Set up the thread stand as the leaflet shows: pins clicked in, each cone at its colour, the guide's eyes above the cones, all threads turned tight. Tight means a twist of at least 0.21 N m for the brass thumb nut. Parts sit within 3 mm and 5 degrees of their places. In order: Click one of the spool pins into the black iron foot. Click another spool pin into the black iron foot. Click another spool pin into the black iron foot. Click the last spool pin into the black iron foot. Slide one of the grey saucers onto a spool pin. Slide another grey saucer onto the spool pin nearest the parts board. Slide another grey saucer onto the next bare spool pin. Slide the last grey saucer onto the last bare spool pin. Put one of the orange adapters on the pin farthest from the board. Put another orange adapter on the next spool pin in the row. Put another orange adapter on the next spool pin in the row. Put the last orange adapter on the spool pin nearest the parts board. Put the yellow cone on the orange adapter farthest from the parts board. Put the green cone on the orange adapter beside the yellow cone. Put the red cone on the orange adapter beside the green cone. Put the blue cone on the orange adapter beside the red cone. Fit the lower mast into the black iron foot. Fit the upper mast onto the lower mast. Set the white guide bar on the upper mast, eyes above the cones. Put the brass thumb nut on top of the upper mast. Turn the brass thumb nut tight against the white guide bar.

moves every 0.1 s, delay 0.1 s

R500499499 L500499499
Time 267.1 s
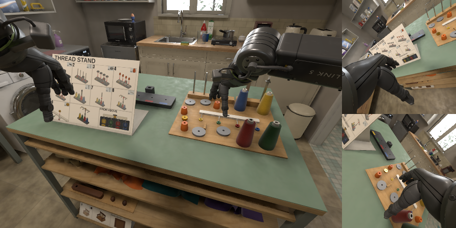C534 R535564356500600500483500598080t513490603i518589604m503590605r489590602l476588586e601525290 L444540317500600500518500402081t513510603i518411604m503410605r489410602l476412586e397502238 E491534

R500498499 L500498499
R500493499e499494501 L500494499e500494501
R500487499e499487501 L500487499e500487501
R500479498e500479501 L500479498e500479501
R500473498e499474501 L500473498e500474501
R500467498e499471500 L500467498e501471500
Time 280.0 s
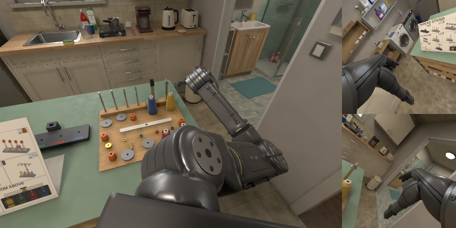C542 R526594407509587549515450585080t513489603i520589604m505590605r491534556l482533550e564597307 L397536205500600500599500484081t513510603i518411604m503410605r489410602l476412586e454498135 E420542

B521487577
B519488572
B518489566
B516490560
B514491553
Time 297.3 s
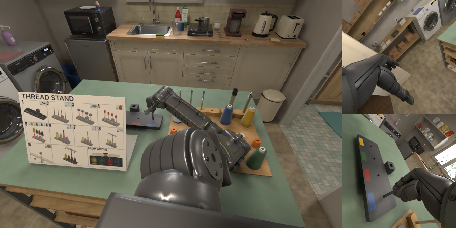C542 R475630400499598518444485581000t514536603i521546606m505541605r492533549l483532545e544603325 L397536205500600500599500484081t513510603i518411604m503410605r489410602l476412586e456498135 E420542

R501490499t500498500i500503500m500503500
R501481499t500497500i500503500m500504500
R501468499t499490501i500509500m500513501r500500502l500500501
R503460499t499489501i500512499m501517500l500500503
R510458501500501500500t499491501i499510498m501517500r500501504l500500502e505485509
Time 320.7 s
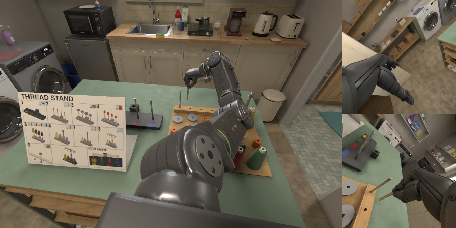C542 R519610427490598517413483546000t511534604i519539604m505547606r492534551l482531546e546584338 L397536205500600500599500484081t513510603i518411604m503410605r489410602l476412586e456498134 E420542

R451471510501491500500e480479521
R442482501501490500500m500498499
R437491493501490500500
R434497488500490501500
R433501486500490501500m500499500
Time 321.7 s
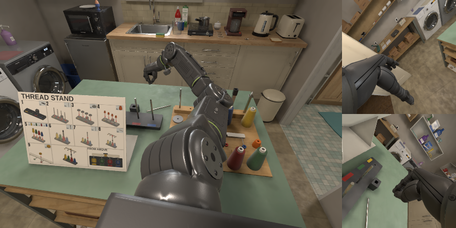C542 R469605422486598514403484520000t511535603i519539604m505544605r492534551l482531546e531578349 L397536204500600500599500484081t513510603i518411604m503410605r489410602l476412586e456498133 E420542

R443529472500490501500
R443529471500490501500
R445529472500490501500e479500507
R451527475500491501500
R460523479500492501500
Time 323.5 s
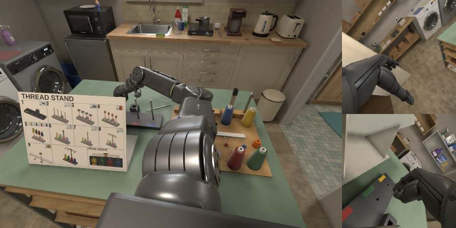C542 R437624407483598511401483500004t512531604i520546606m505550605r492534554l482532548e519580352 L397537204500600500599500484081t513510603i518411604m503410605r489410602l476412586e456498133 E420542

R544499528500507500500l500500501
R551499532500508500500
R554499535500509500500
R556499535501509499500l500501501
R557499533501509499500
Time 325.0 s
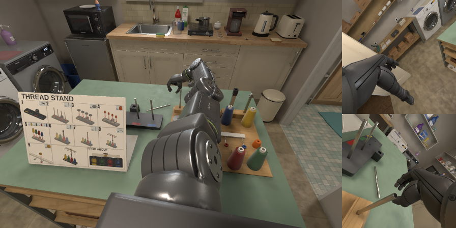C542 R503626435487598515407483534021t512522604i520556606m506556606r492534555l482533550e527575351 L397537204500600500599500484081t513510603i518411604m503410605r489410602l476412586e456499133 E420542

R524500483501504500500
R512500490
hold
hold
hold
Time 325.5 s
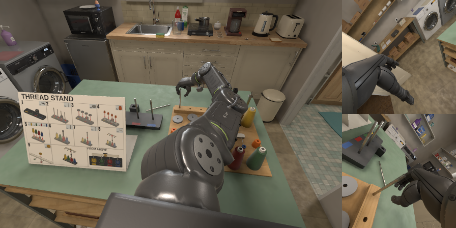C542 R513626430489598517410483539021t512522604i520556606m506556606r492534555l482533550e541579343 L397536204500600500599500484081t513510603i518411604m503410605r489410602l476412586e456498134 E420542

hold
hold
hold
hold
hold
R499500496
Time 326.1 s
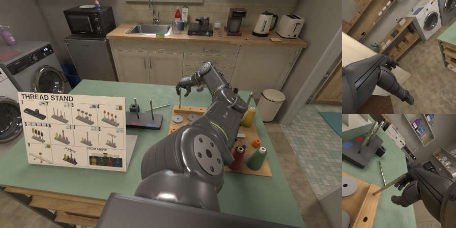C542 R513626430489598516410483539021t512522604i520556606m506556606r492534555l482533550e541579343 L397536204500600500599500484081t513510603i518411604m503410605r489410602l476412586e456498134 E420542

R498500493
R496502488
R495503484
R494506484e510514486
R495507486e506515488
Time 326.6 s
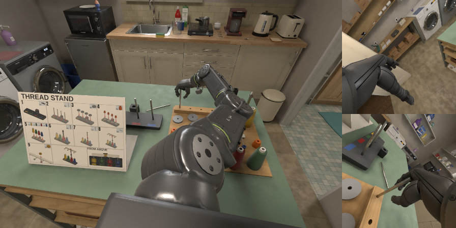C542 R511628427489598517410483539021t512522604i520556606m506556606r492534555l482533550e544581340 L397536204500600500599500484081t513510603i518411604m503410605r489410602l476412586e456498133 E420542

R497507491e501512493
R499505495
R500503498
R500501498
hold
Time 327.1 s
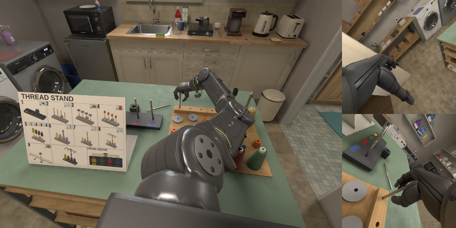C542 R510630424489598517410483539021t512522604i520556606m506556606r492534555l482533550e546585337 L397536205500600500599500484081t513510603i518411604m503410605r489410602l476412586e456498134 E420542

hold
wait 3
Rt500504501i500494500m500494500
hold
Rt500505500i500494499m500493499
Rt500506499i500494499m500493499
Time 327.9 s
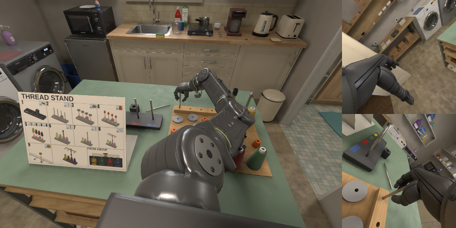C542 R510630424489598516410483539015t512524605i520552606m506552606r492534555l482533550e546585337 L397536205500600500599500484081t513510603i518411604m503410605r489410602l476412586e456498134 E420542

Rt500506500i500495500m500494500
Ri500496500m500495500
Rt500504500i500495500m499500499
R501500499t500506500i500495500
Rt500504499i499499500m499496499
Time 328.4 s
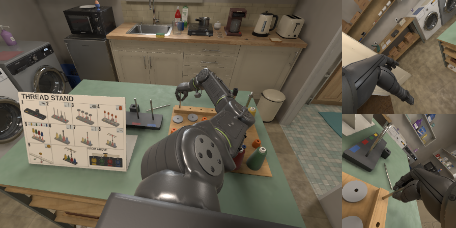C542 R510630424489598517410483539002t512531605i520545605m506547606r492534555l482533550e546585337 L397536205500600500599500484081t513510603i518411604m503410605r489410602l476412586e456498134 E420542

Rt501507497i499498498m500492498r500500499l501500499
Rt502511495i498496497m500490497r500500497l501500498
Rt502512495m500492496
Rt501509497m499494497l501500498
Rt501510497m499493497r500500498l500500498
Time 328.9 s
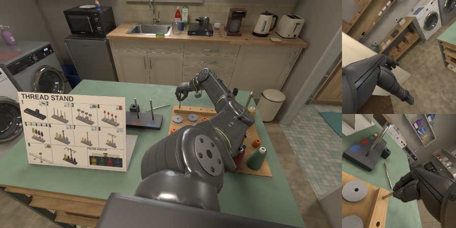C542 R510630424489598516410483539000t513533604i520544605m506545606r492534553l482533548e546585337 L397536205500600500599500484081t513510603i518411604m503410605r489410602l476412586e456498134 E420542

Rt501511497r500500498
Rt501512496i499495499r500500498l500500498
Rt501511496i499496499r500500498
Rt501512495i499495498m500493496r500500498l500501498
Rl501499500
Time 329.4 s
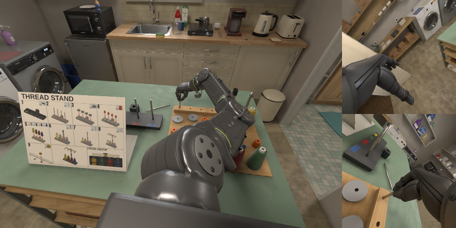C542 R510630424489598516410483539000t513534604i520543605m505544606r492533550l482533545e546585337 L397536205500600500599500484081t513510603i518411604m503410605r489410602l476412586e456498134 E420542

Ri499496498m500494497
hold
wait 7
R500497499
R500493499
R500487499
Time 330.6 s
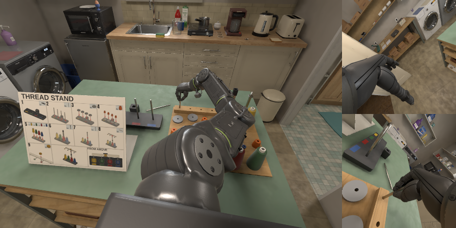C542 R510630424489598516410483539000t513534604i520543605m505545606r492533549l483532545e546585337 L397536205500600500599500484081t513510603i518411604m503410605r489410602l476412586e456498134 E420542

R500480499e502497500
R499475500e500498502
R496471502500499500500e497495505
R489469509500498500500
R481469516500496500500
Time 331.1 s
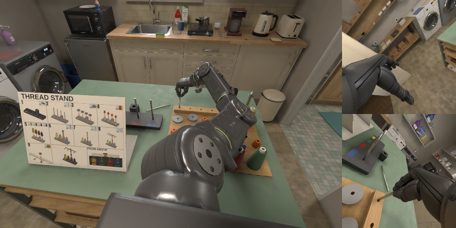C542 R510622424489598516409483539000t513534604i520543605m505545606r492533549l483532545e546584337 L397536204500600500599500484081t513510603i518411604m503410605r489410602l476412586e456498134 E420542

R470472521500494500500
R459476522500492500500
R449482516500490500500
R443487507501490500500
R439492498501490500500
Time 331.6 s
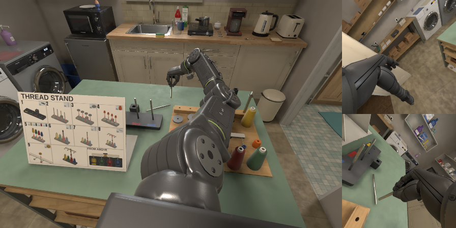C542 R496612432487598514406483530000t513534604i520543605m505545606r492533549l483532545e534576348 L397536204500600500599500484081t513510603i518411604m503410605r489410602l476412586e456498133 E420542

R437495492501490500500e476492511
R436498489500490501500e476492509
R435500486500490501500e476490510
R436503483500490501500
R437506480500490501500
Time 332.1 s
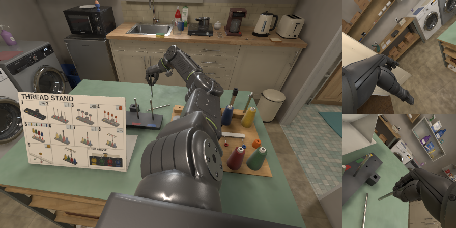C542 R469611429485598513403483516000t513534604i520543605m505545606r492533549l483532545e523572353 L397536204500600500599500484081t513510603i518411604m503410605r489410602l476412586e456498133 E420542

R438510477500490501500
R439513474500490501500
R441514473500490501500
R442515472500490501500
R442515472500490501500
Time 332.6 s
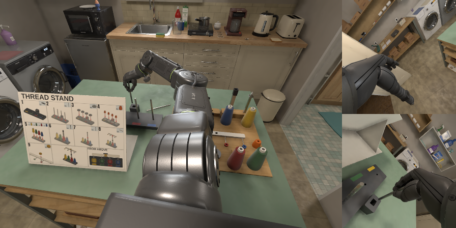C542 R443615420484598511401484502000t513534604i520544605m505545606r492533549l483532545e513569355 L397536204500600500599500484081t513510603i518411604m503410605r489410602l476412586e456498133 E420542

R441515472500490501500
R445514474500490501500
R454512478500492501500
R468509484500494501500
R482506489
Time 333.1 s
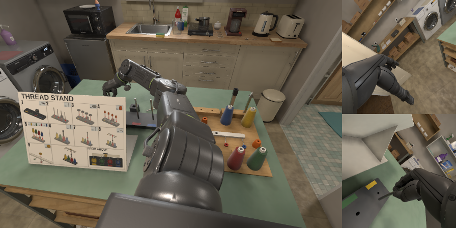C542 R421622410482598508402483489000t513534604i520544605m505545606r492533549l483532545e496577354 L397536204500600500599500484081t513510603i518411604m503410605r489410602l476412586e457498133 E420542

R492503494
hold
hold
hold
hold
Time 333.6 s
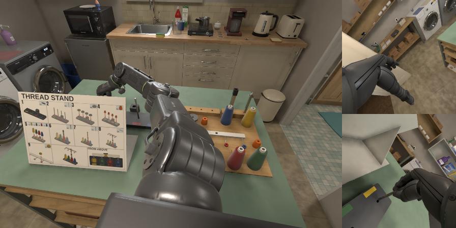C542 R416624408482598507403483486000t513534604i520544605m505545606r492533549l483532545e491578352 L397536204500600500599500484081t513510603i518411604m503410605r489410602l476412586e457498133 E420542

hold
hold
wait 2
R502498498
hold
R502498498
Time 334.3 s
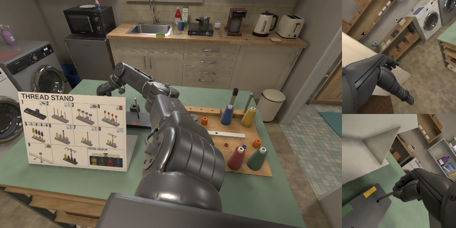C542 R416624408482598507402483486000t513534604i520544605m505545606r492533549l483532545e492578352 L397536204500600500599500484081t513510603i518411604m503410605r489410602l476412586e457498133 E420542

hold
hold
R502499499501500500500
R502499499502500500500
R503500498502500499500
R503500498502500499500
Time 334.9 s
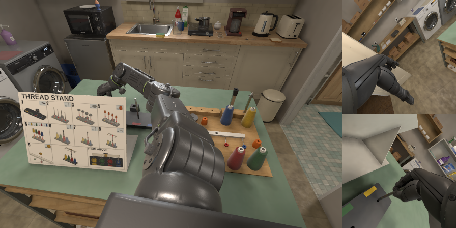C542 R416624408482598508402483486000t513534604i520544605m505545606r492533549l483532545e493578353 L397536204500600500599500484081t513510603i518411604m503410605r489410602l476412586e457498133 E420542

hold
hold
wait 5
R501499498
R501500499
R500502499
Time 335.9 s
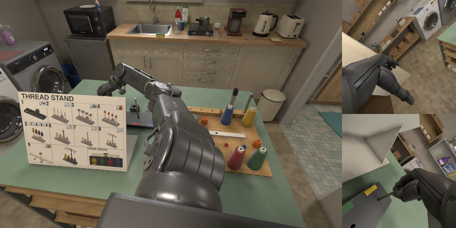C542 R417624408483598510402484486000t513534604i520544605m505545606r492533549l483532545e494578353 L397536204500600500599500484081t513510603i518411604m503410605r489410602l476412586e457498133 E420542

R500504499
R500505498
R501504498500500499500
R501503498
hold
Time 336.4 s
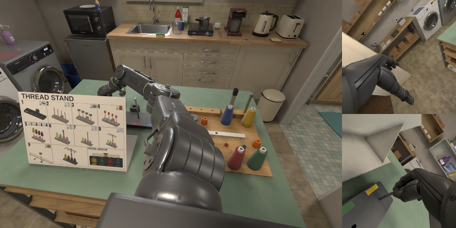C542 R416627408483598510402484486000t513534604i520544605m505545606r492533549l483532545e493579352 L397536204500600500599500484081t513510603i518411604m503410605r489410602l476412586e457498133 E420542

R501501498500500500500
hold
R501500499
hold
hold
hold
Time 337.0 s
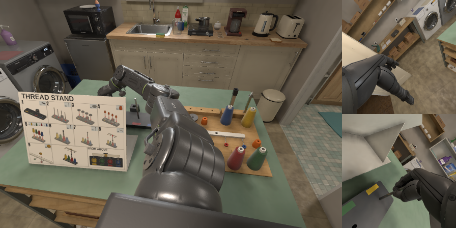C542 R416627408483598510402485486000t513534604i520544605m505545606r492533549l483532545e492579352 L397536204500600500599500484081t513510603i518411604m503410605r489410602l476412586e457498134 E420542

R501502498
R501504498
R501509498
R501513499
R501513499
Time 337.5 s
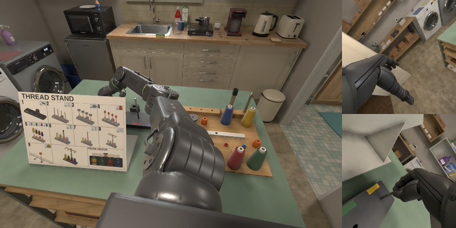C542 R416629408483598510402484486000t513534604i520543605m505545606r492533549l483532545e491580352 L397536205500600500599500484081t513510603i518411604m503410605r489410602l476412586e456498134 E420542

R501511499
R501510499
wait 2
Rt500509497i499497499m500495498
R501504499t500503499i500499499m500498499
R501501499t500499500i500501500m500501500
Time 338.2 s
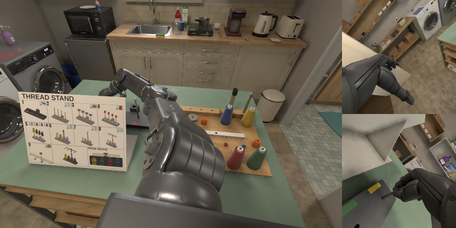C542 R416630408483598510402484486000t513534604i520544605m506545606r492533549l483532545e489581352 L397537205500600500599500484081t513510603i518411604m503410605r489410602l476412586e456498134 E420542

R501496499t500499500i500501500m500501500
R501487499t500498500i500502500m500502500
R502477499t500498500i500503500m500503500
R503464498t500494500i500506500m500507499r500500501l500500501
R504459498499501501500t500490500i500511500m500510499r500500502
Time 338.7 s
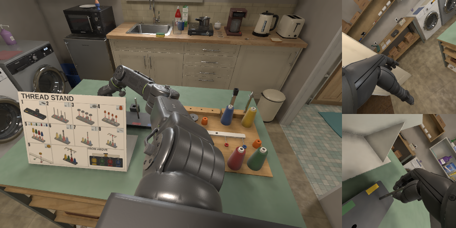C542 R416626408483598510402485486004t513531604i520547605m505548606r492533549l483532545e492579352 L397536204500600500599500484081t513510603i518411604m503410605r489410602l476412586e457498133 E420542

R508463500498504501500t500492500r500501504
R513473503495508502500i500505500m500504500l500501503e518484506
R520489506493512502500r500500503
R525501508491516503500
R529510509490518504500r500500502l500500502
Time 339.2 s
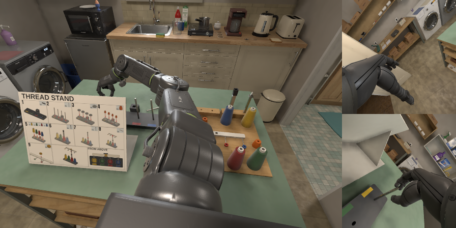C542 R421615409482598506402483496022t513522604i521558605m505557605r492534554l482533549e500573355 L397537205500600500599500484081t513510603i518411604m503410605r489410602l476412586e457498134 E420542

R531513510489519504500i499497500
R533515511489520504500t499500500
R532516511489520503500
R531516510489520503500
R530515509489520503500
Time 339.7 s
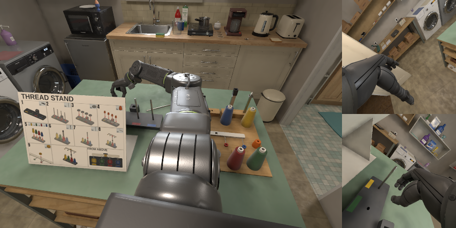C542 R433621414477597496406479527022t512522604i520556605m505557605r492534555l482533550e510571355 L397536204500600500599500484081t513510603i518411604m503410605r489410602l476412586e456498133 E420542

R531515509489520503500i500501500e518503497
R532515510489520503500e517504496
R532515510489520504500e516505496
R532516510489519504500
R532516510490519504500
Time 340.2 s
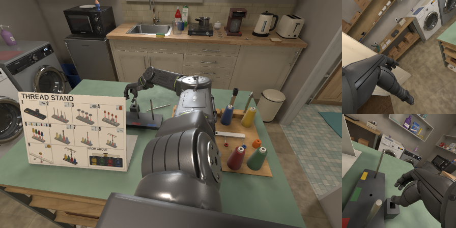C542 R445628419470595487419482556022t512522604i520557605m505557605r492534555l482533550e518572354 L397536204500600500599500484081t513510603i518411604m503410605r489410602l476412586e456498133 E420542

R532516510490520503500
R532516510489520503500
R532516509489520503500
R531516509489520503500
R531515509490519503500
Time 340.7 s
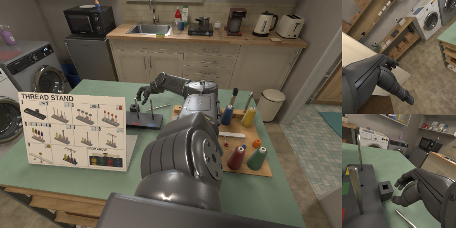C542 R458635423461590482440490579022t512522604i520557605m505557605r492534555l482533550e524576352 L397536204500600500599500484081t513510603i518411604m503410605r489410602l476412586e456498133 E420542

R529514509490518503500
R525512508491516503500
R519509505494512502500
R513506503496508501500
hold
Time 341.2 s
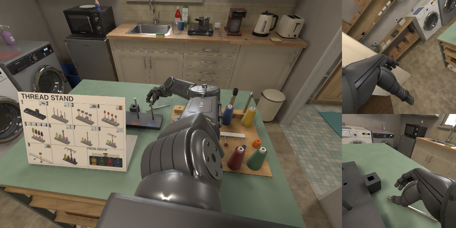C542 R468640427453586480460499592022t512522604i520557605m505557605r492534555l482533550e525578350 L397536204500600500599500484081t513510603i518411604m503410605r489410602l476412586e456498133 E420542

R503501500499502500500
hold
R501499499
hold
hold
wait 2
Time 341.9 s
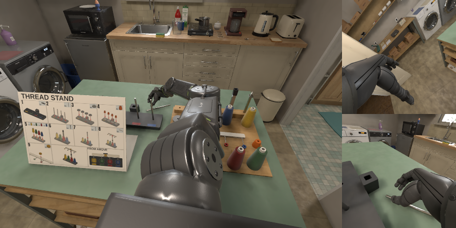C542 R469641428453586481462500593022t512522604i520557605m505557605r492534555l482533550e526578350 L397536204500600500599500484081t513510603i518411604m503410605r489410602l476412586e456498133 E420542

hold
hold
R500499498
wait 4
Rt500497501i499504501m500497498
Rt500487502i498515502m499486488
Rt500476501i496525501m499482474
Rt501472498i495526497m500485465
Ri495517496m501493471
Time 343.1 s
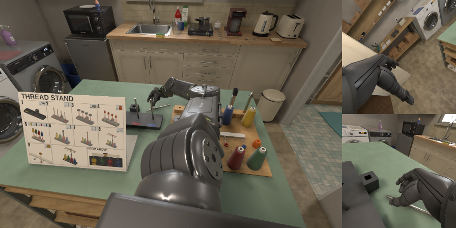C542 R469641427453586480462500593035t512510606i518572608m504543592r492534555l482533550e526578350 L397536204500600500599500484081t513510603i518411604m503410605r489410602l476412586e456498133 E420542

Rt500489497m501498486
Rm500499495
Rm500500497
hold
hold
hold
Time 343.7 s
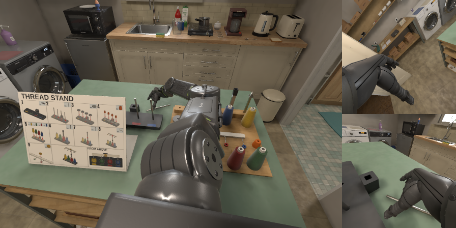C542 R469641427453586481462500593059t512489603i513587604m505536562r492534555l482533550e526578350 L397536204500600500599500484081t513510603i518411604m503410605r489410602l476412586e456498133 E420542

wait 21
Rt500509502i499496501
R501499499t500515502i499490501
Rt500516501i500488501
Rt500511500i500492499
Rt500509499
Rt500512500i500495499
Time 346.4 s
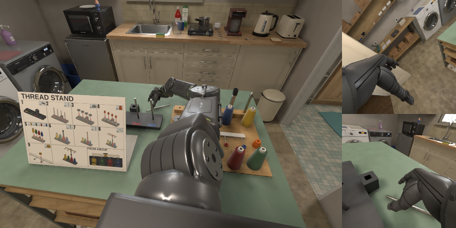C542 R469641428453586480462500593036t512506605i513574606m505536562r492534555l482533550e525578350 L397536204500600500599500484081t513510603i518411604m503410605r489410602l476412586e456498133 E420542

Rt500512500i500490500
Rt500510500i500488500
Rt500508500i500488500
Rt500502500i500495500
Rt500503500i500495500
